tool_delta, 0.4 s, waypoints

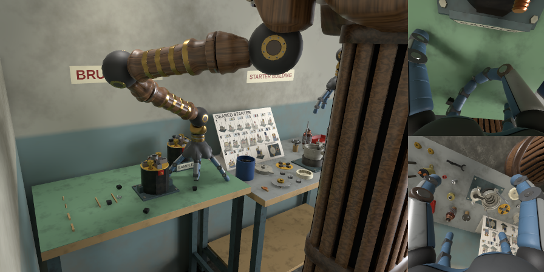R 702 313 1468, 0 100 0, -99 0 -16, 195, tips 0 -110 179, 109 0 179, 0 109 179, -109 0 179. L -15 568 1142, 0 100 0, 7 0 100, 4, tips 0 11 163, 130 0 169, 0 -12 163, -133 0 168. Base. Camera 1373, 1 31 95, 100 -3 0

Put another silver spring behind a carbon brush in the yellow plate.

R500500500t500500500i500500500m500500500r500500500 L501499476500500500496t500497497i490500505m500506496r506500504 B500500500
